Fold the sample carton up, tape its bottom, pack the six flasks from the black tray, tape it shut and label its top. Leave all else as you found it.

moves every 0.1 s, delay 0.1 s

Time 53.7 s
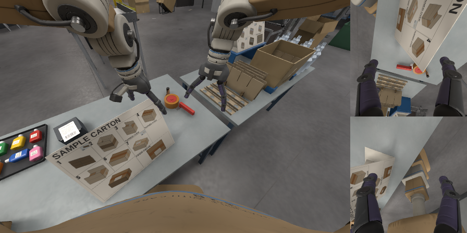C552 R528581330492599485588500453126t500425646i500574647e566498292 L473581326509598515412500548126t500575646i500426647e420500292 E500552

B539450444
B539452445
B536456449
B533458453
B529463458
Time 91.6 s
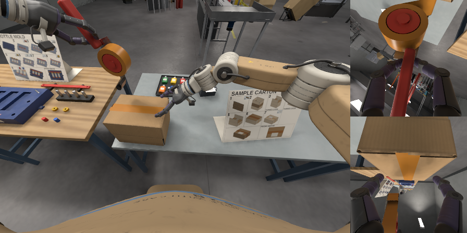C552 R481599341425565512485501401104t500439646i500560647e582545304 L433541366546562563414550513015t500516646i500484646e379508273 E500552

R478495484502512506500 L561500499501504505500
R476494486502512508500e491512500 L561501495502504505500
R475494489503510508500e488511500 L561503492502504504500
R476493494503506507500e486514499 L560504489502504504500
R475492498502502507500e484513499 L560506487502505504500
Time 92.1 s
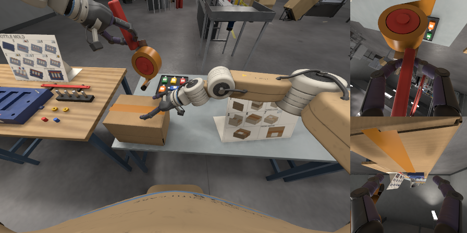C552 R470596336422556528467501406104t500439646i500560647e578549304 L463543366544565562411541520015t500516646i500484646e394501282 E500552

R475493503501497507500e481508500 L560507484502505504500
R477495506502495506500e482505500 L555508483502504503500
R487496504501496504500 L533503488501503501500
L511499494
hold
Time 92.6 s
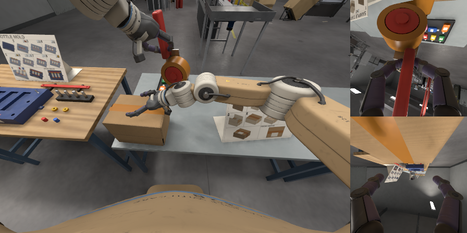C552 R457593338416547527470500405104t500439646i500560647e570553303 L490547359544567560410534528015t500516646i500484646e412498289 E500552

hold
hold
R501499499
hold
hold
hold
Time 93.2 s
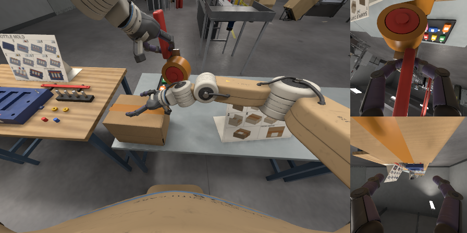C552 R457593338416547526470500405104t500439646i500560647e570553303 L490547359545566560411535528015t500516646i500484646e412498289 E500552

B499497502
B495488510
B489476520
B484464528
L505496495 B481456534
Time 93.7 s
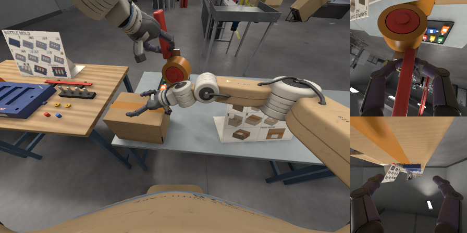C552 R458593337416547526470500405104t500439646i500560647e572553303 L491547358545566560411535528015t500516646i500484646e414497288 E500552

B480451539
L499499500500500500500 B479451539
Lt500471485i500542470 B481456535
B484462530
B488472522
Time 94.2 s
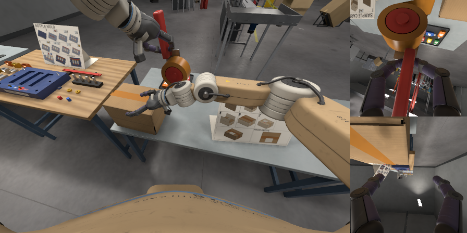C552 R457593338416547526470500405104t500439646i500560647e568553304 L490547359544567560410534528015t500516646i500484646e410498291 E500552

B493485511
hold
hold
hold
hold
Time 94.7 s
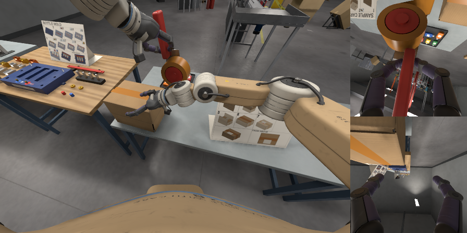C552 R457593338416547526470500405104t500439646i500560647e570553303 L490547359544567560410534528015t500516646i500484646e412498289 E500552

hold
hold
hold
R500501499 L500500499501500500500
R500511499 L501510499504499504500
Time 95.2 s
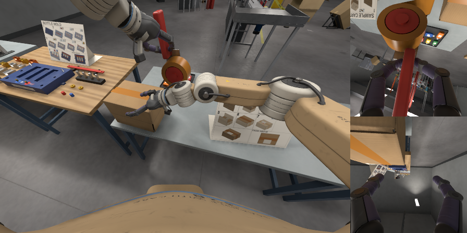C552 R457593338416547526470500405104t500439646i500560647e570553303 L490547359544566560410534528015t500516646i500484646e412498289 E500552

R500521499 L503522498506498508500
R501525499 L504528498504498506500
R501524499 L503528498
R500520499 L502528498
R500518498 L501528498e502515509
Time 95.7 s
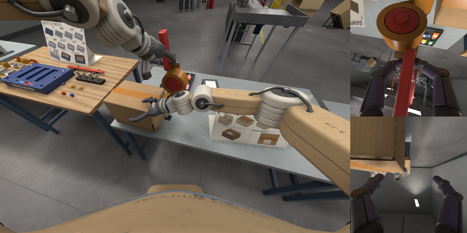C552 R457606338416547526470500404104t500439646i500560647e568561301 L491562359538566565407525528015t500516646i500484646e416503293 E500552

R500516498 L501527497
R501514499 L501525497501500501500
R502514498 L496515500503500508500
R502513499t500502501 L491504503504499515500
Rt500503501 L488498504504498518500
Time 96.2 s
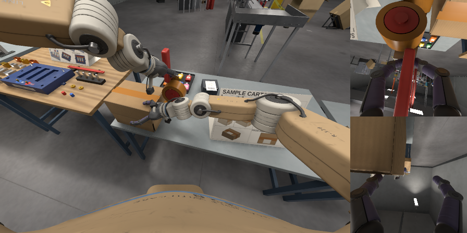C552 R456609339415545528470504405107t500437645i500560647e568564301 L490573360532567567406516529015t500516646i500484646e418507297 E500552

Rt500505501 L488497503505498519500
L487497503505498520500
Rt500506502 L487497503505497520500t500469483i500539474e534490494
L486497503506497520500i500536477
Rt500507502 L486497502506498520500
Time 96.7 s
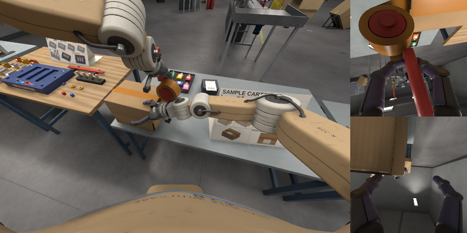C552 R456609339415544529470505405106t500437646i500560647e567564301 L483573362506568573405482525016t500519647i500487643e432502295 E500552

L489497501504498514500
Rt500507501
hold
hold
Rt500506501 L494499502503500504500
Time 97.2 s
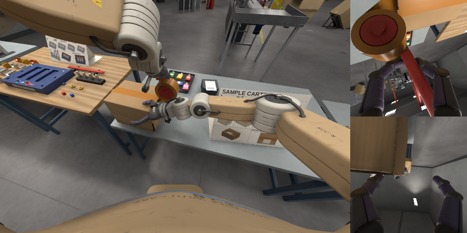C552 R456609339415544529470505405105t500439646i500560647e567564301 L481572363498565576407470523018t500519647i500484644e439501294 E500552

L495499503504501504500
Rt500506501 L494492502503501503500
L492484501502500503500
Rt500506501 L492480500501499503500t500467481
L492480501501499502500
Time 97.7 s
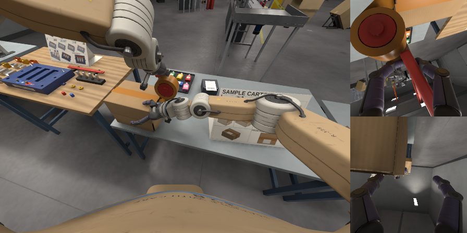C552 R456609339415544529470505405104t500439646i500560647e567564301 L480568364500564577407471523019t500519647i500484644e436499293 E500552

L489483502500500499500
L485487503500500497500
L482490504499500496500
L481493505499500496500
L481497505499500496500e481500498
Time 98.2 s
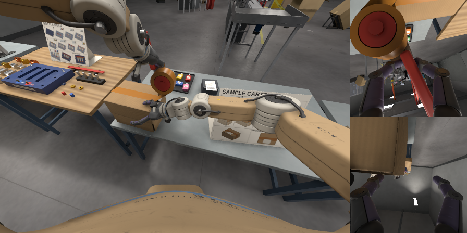C552 R456609339415544529470505405104t500439646i500560647e567564301 L475562365506565576405481524017t500518646i500484644e427497292 E500552

L481499505499500496500
L481500504499500496500
L480501504498500496500
L480504504498500495500
L481505505498500494500
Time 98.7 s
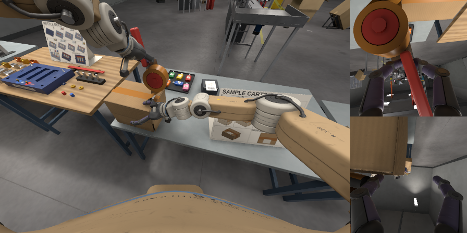C552 R457609340415545529470505405104t500439646i500560647e567564301 L466561368513567574403492524016t500516646i500483644e414498291 E500552

L481506505497500494500
L481506504497501494500
L481507504498501494500i500541477
Rt500506502 L481508504498500494500
L481508504497500494500
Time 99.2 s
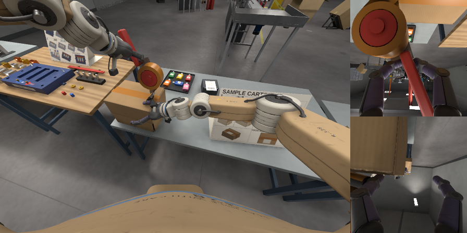C552 R457609340415545529470505405104t500439646i500560647e567564301 L456562372523567571403508524017t500516646i500483644e398504289 E500552

L481508504497501493500
Rt500506501 L484507503497501490500
L487505502496501487500
L492503501496502483500e479517493
L497501500496502478500e478520492
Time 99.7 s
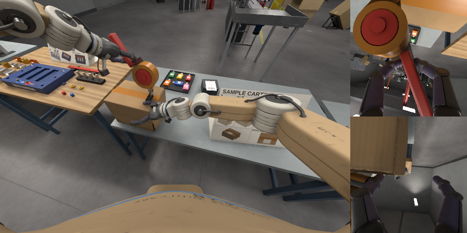C552 R457609340416545530469505405103t500440646i500560647e568564301 L450565374539564566408532524016t500516645i500483645e387513285 E500552

L499500499495503476500
Rt500505501 L498496499496503477500
L499483499497502483500i500544472
L500470499498501489500t500474485
L500460499499500493500
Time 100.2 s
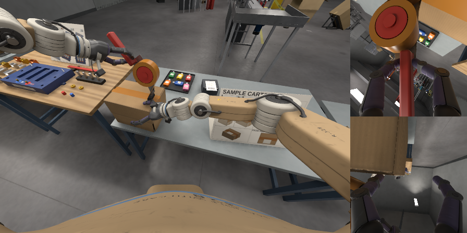C552 R457609339416545530469505405104t500440646i500560647e568564301 L450561373560552560424561523015t500513644i500481647e380521282 E500552

L497456500499500495500
L492451502499500495500
L488449503499500495500
L492467501t500474486i500545470
L497486500
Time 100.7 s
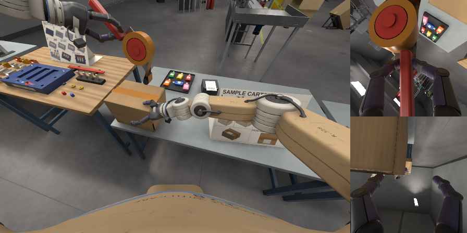C552 R457609339416545530469505405104t500440646i500560647e568564301 L446537375565548559430567522015t500513644i500481647e381514280 E500552

hold
Rt500505501
hold
L501499499499500498500
R501503497
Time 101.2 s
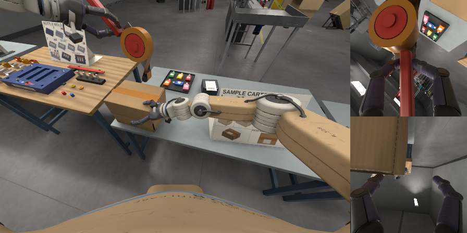C552 R457609339416545530469505405104t500439646i500560647e568564301 L445536375565548559430568522015t500513644i500481647e381513280 E500552

R501487497 L501498499500500499500t500475487
R504471497t500513500i500489500 L501497498e501497499
R508460497497499500500t500509500
R524465494498497498500t500500499i500499500
R547478491498495496500t500504500i500489500e540474502
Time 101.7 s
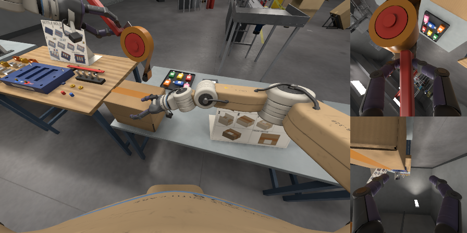C552 R460598337416548526471501404084t500451647i500551647e571557302 L446536374565548559430568522015t500513644i500481647e382512278 E500552

R563486491498494494500t500497500i500496500
R568489490498493493500t500501500 Li500546469
R569490489499493493500t500505500i500490500
R568490489499493493500t500518499i500475497
R567491489498492493500t500500499i500503500
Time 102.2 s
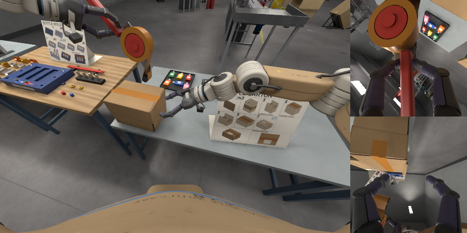C552 R493592333420557517480502402071t500454646i500542647e597546299 L446536374565548559430568522015t500514644i500482647e381512278 E500552

R568491489498492493500t500494500
R568491490498493494500e538481475
R569490490498493494500t500497500e534480473
R568490489498492494500
R567491489499492493500
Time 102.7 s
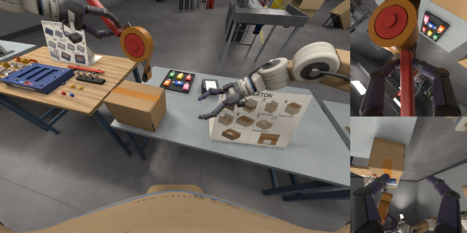C552 R529587328425566506493501400079t500452646i500547647e620536285 L445537374565548559430568522015t500514644i500482647e381512278 E500552

R552493491499494495500
R524496495
R506498498
hold
R499499499500499499500
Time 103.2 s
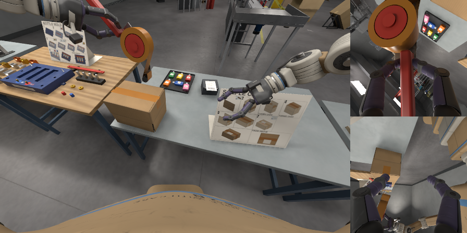C552 R546585325429570501499500400080t500451646i500548647e627532276 L445537374565548559430568522015t500514644i500482647e381512278 E500552

hold
Lt500475488i500546468
hold
hold
hold
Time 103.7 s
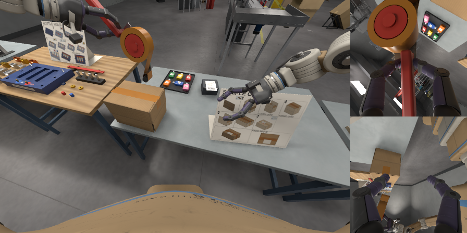C552 R546585325429571500500500400080t500451646i500548647e627532277 L445537374565548559430568522015t500515645i500483647e381512278 E500552

R499499499
hold
hold
hold
B502500497
B507499487
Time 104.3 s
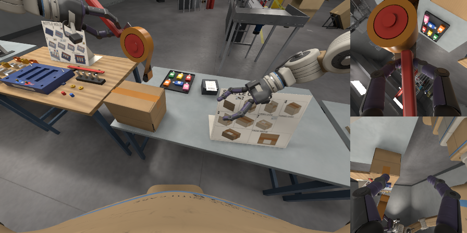C552 R546586325429571500500500400080t500451646i500548647e627532277 L445537374565548559430568522015t500515645i500483647e381512278 E500552

B515499472
B522499458
B529498446
B534498438
B537497431
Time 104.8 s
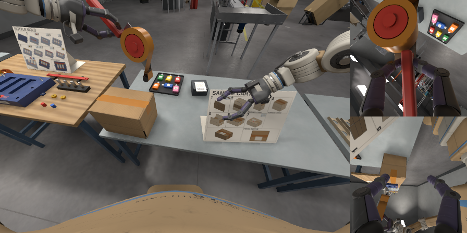C552 R546586326429571500500500400080t500451646i500548647e627532278 L446537375565548559430568522015t500515645i500483647e382512279 E500552

B539497427
B539497427
B537497431
B534497438
B529498448
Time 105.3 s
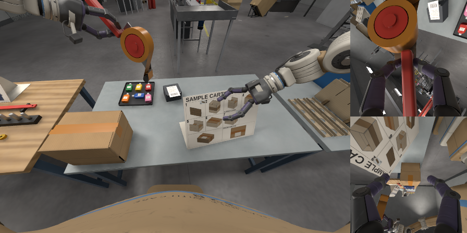C552 R546586325429571500500500400080t500451646i500548647e627532277 L446537374565548559430568522015t500515645i500483647e381512278 E500552

B521499461
B514499474
hold
hold
hold
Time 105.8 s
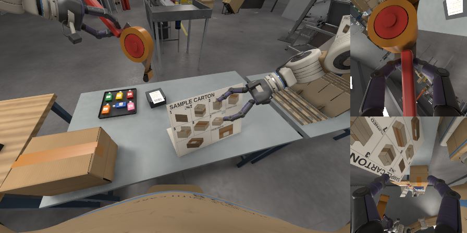C552 R546586325429571500500500400080t500451646i500548647e627532276 L446537373565548559430568522015t500515645i500483647e380512277 E500552

hold
hold
hold
hold
hold
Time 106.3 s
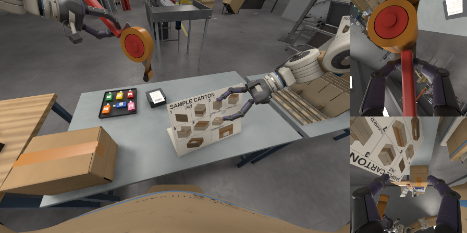C552 R546586325429571500500500400080t500451646i500548647e627532277 L445537374565548559430568522015t500515645i500483647e381512278 E500552

hold
hold
L501521487489495504500
L502544476478491509500
L502553472474488511500
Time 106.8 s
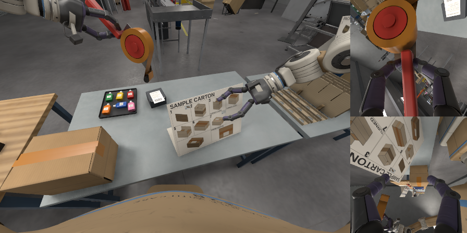C552 R546586325429571500500500400080t500451646i500548647e627532277 L446540372562553558428567516015t500515645i500483647e381511278 E500552

L502552472475487512500
L502554472476486513500e526491517
L502554472476485514500
L502553473478484514500
L502553472479484515500
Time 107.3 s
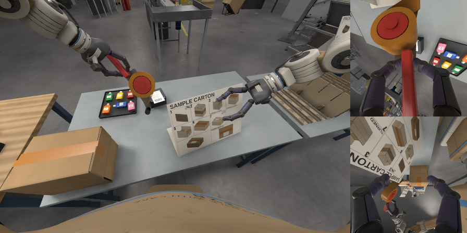C552 R546586326429571500500500400080t500451646i500548647e627532277 L446575356529589535416542465015t500515645i500484647e395508288 E500552

L502554472480483516500
L502552474482483516500e549515526
L501545480487488512500e541517520
L500539485491492508500
L499531491495496504500
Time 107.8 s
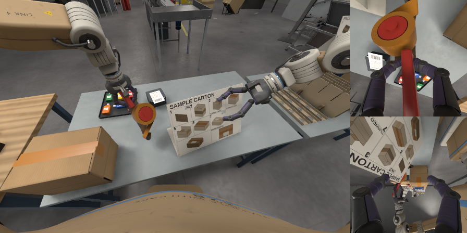C552 R546586325429571500500500400080t500451646i500548647e626532277 L446603343497600509424504435015t500515645i500484647e414516299 E500552

L499526495498498500500
L500523496497499496500
L501524494495500494500
L501524493494500493500
L502524492494500494500
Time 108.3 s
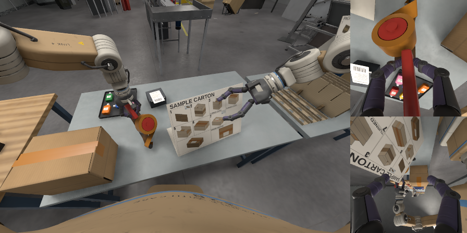C552 R546585325429571500500500400080t500451646i500548647e627532277 L446617341498600502426500433015t500516645i500484647e415524301 E500552

L502525492494500494500
L502524493496500495500
L501525493496500495500
L501526494497500496500
L500527495497500496500
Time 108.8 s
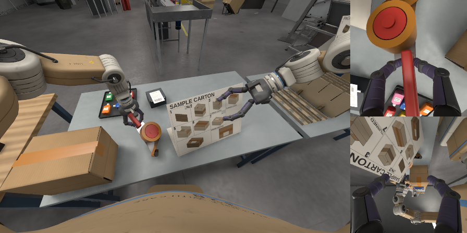C552 R546586325429571500500500400080t500451646i500548647e627532277 L448632337508599491426500433015t500516645i500484647e415535303 E500552

L501526496497500496500
L500526496497500496500
L500526497498500497500
L500526498498500497500
L500524497498500497500
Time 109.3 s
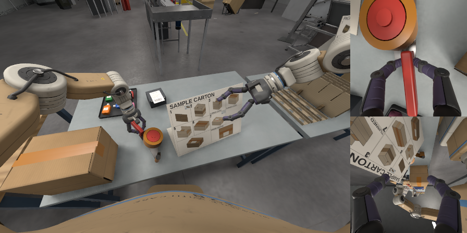C552 R546586325429571500500500400080t500451646i500548647e627532277 L449649336515597483426500432015t500516646i500484646e422551303 E500552

L500514498
Lt500470484i500541471
L499503498
hold
L499503498501499501500t500477489i500532481
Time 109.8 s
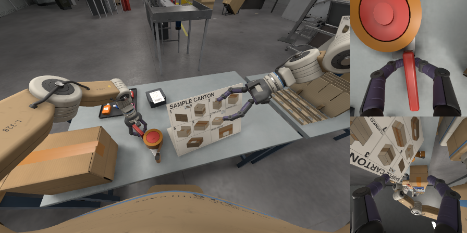C552 R546586326429571500500500400080t500451646i500548647e626532278 L449653336517597482426500433015t500517646i500486644e423554303 E500552

Lt500492497i500512495
Lt500501500i500499500
Lt500503500i500497500
Lt500504500i500496501
Lt500507500i500491502
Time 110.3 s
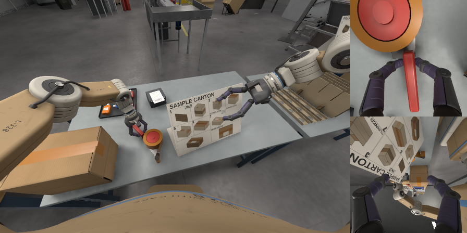C552 R546586326429571500500500400080t500451646i500548647e626532277 L449654336517597482427500432020t500520646i500484644e423554303 E500552

Lt500505500i500491502
Lt500502500i500495501
hold
hold
L499496498t500505499i500494500
R498498497 L499483498t500513499i500486500
